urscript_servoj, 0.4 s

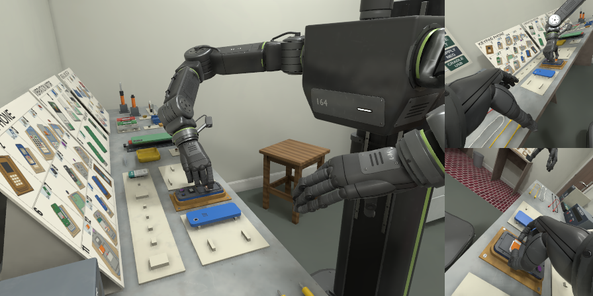R joints 87 58 -109 111 115 -43 -43, 416 -143 23, -15 5 -99, 16 99 3, 11, tips 15 21 91, 15 54 93, 5 36 58, -8 34 52, -18 33 47. L joints 116 88 -125 131 111 -34 -7, 389 200 136, -9 -41 -91, -76 62 -21, 81, tips 13 10 103, 18 -89 104, 3 -90 105, -11 -90 102, -24 -88 86. Torso joints 658. Base. Camera 704 434 353, -47 -81 -34, -86 51 -3
servoj([1.5193, 1.0119, -1.9009, 1.9326, 2.0082, -0.7487, -0.7502]) # right
rq_move(219) # right
set_thumb([0.015, 0.021, 0.091]) # right
set_index([0.015, 0.054, 0.093]) # right
set_middle([0.005, 0.036, 0.058]) # right
set_ring([-0.008, 0.034, 0.052]) # right
set_little([-0.018, 0.033, 0.047]) # right
servoj([2.0245, 1.5427, -2.1892, 2.2917, 1.9391, -0.5861, -0.1165]) # left
rq_move(0) # left
set_thumb([0.013, 0.010, 0.103]) # left
set_index([0.018, -0.089, 0.104]) # left
set_middle([0.003, -0.090, 0.105]) # left
set_ring([-0.011, -0.090, 0.102]) # left
set_little([-0.024, -0.088, 0.086]) # left
set_torso([0.658])
set_base([0.000, 0.000, 0.0000])

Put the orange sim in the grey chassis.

servoj([1.5004, 0.9946, -1.8853, 1.9007, 2.0435, -0.7812, -0.8091]) # right
rq_move(230) # right
set_thumb([0.015, 0.023, 0.090]) # right
set_index([0.015, 0.050, 0.091]) # right
set_middle([0.005, 0.036, 0.059]) # right
set_little([-0.018, 0.033, 0.048]) # right
set_base([0.000, 0.000, -0.0002])
